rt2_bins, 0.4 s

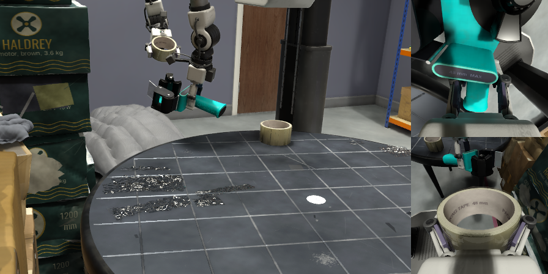R 431 -49 886, 14 88 -45, 99 -12 8, 87. L 410 204 783, 4 -31 -95, -62 -75 22, 38. Camera 895 1526 1149, -35 -88 -32, -93 36 3

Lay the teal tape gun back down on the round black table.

0 128 131 125 126 128 128 45 141 193 146 144 133 141 180
